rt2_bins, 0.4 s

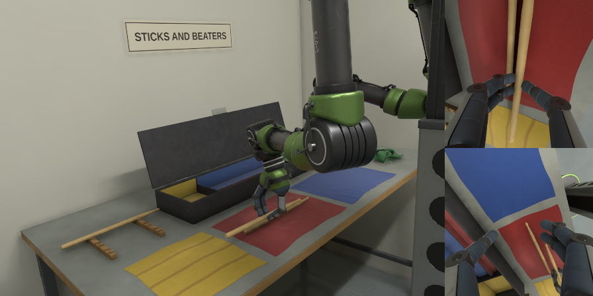R 382 -229 983, 0 0 -100, -94 34 0, 70, tips 0 -44 145, 12 43 146, -12 43 146. L 339 98 857, 30 1 -95, -95 0 -30, 9, tips 0 12 146, 12 -13 147, -12 -14 146. Base. Camera -289 822 1295, 72 -65 -24, -68 -73 -8

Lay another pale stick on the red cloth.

0 128 128 128 128 128 128 113 128 128 128 128 128 128 128 128 128 125 82 115 128 151 128 255 128 128 128 128 128 128 128 128 128 128 128 128
